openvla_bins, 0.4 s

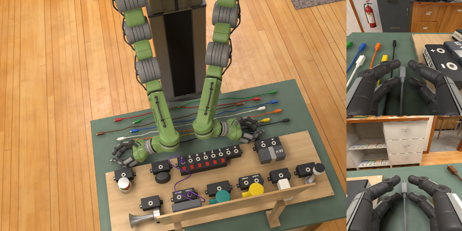R -236 179 1611, -88 32 37, -11 -86 49, 12, tips 18 -14 147, 18 15 147, -18 14 147, -18 -15 146. L 356 64 1624, 93 5 36, 14 86 -49, 12, tips 18 14 147, 18 -15 147, -18 -16 147, -18 15 147. Base. Camera 1496, -8 -49 -87

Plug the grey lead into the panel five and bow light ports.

128 128 128 128 128 128 1 128 133 128 128 124 128 128 124 128 128 132 128 128 128 128 128 128 128 0 128 123 128 128 133 128 128 131 128 128 124 128 128 128 128
